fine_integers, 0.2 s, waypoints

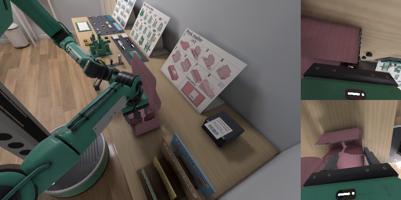R 511 -265 54, 13 0 -99, -98 -13 -13, 77. L 518 4 34, 74 9 -66, -12 99 1, 13. Base. Camera 421 -621 569, 26 63 -74, 94 -32 5
51070,-26495,5378,-22894,20147,-1437,7672,51834,435,3385,-1336,22933,703,1346,0,0,0

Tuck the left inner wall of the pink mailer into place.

50904,-26444,4451,-23086,20286,-1092,7515,52797,563,3339,-1456,22936,761,2333,6,-4,2
